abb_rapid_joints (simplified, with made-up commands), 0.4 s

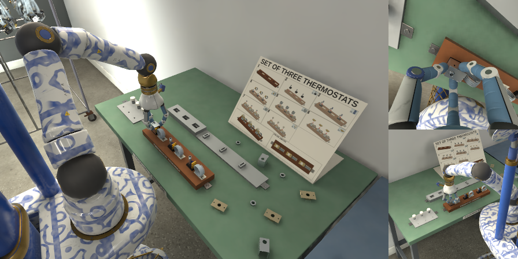R joints -97 40 -65 113 43 58 91, 337 299 912, -1 -3 -100, 18 -98 3, 24, tips 0 -19 145, 17 11 146, -18 11 146. Torso joints 512. Base. Camera 124 -490 1559, 34 68 -65, 89 -46 -2
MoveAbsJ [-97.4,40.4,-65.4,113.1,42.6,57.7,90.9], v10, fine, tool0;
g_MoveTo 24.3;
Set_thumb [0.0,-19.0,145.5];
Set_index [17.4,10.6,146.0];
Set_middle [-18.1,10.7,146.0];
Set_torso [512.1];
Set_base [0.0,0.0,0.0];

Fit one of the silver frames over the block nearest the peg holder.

MoveAbsJ [-97.0,40.8,-64.8,113.2,43.1,57.2,90.6], v20, fine, tool0;
g_MoveTo 26.7;
Set_thumb [0.0,-20.1,145.4];
Set_index [18.6,11.8,146.1];
Set_middle [-19.7,11.0,146.0];
Set_base [0.0,-0.1,0.0];
